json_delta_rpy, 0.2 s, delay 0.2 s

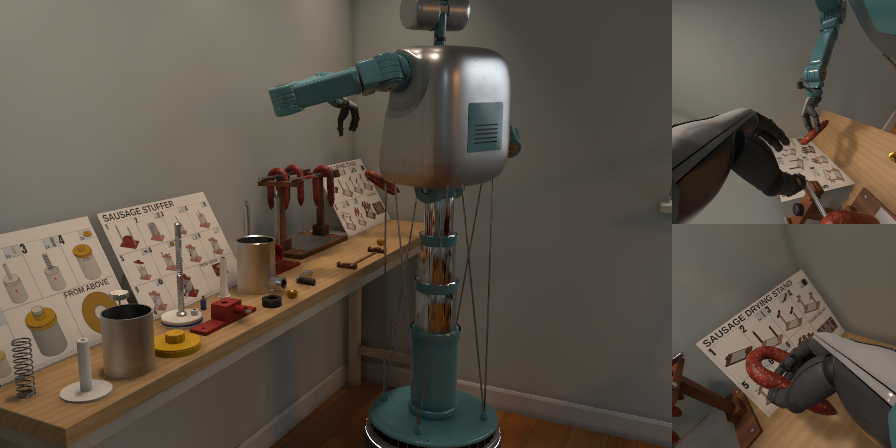R 419 -169 1029, 38 78 -49, 79 -55 -26, 19, tips 15 29 124, 21 63 126, 4 64 125. L 375 63 1228, 26 -18 -95, -12 97 -22, 50, tips 15 -14 124, 21 -79 125, 5 -79 126. Base. Camera -1378 1735 1376, 72 -67 -20, -68 -73 0

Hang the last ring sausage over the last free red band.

{"right": {"position": {"x": -17.5, "y": 32.7, "z": 25.9}, "rotation": {"roll": 5.1, "pitch": -3.6, "yaw": 4.3}, "grip": 0.05, "index": {"index_x": -0.2, "index_y": -1.0, "index_z": -0.5}, "middle": {"middle_x": 0.7, "middle_y": -1.4, "middle_z": -0.9}}, "left": {"position": {"x": -11.1, "y": -6.0, "z": 16.9}, "rotation": {"roll": -2.7, "pitch": -0.1, "yaw": -2.9}}}
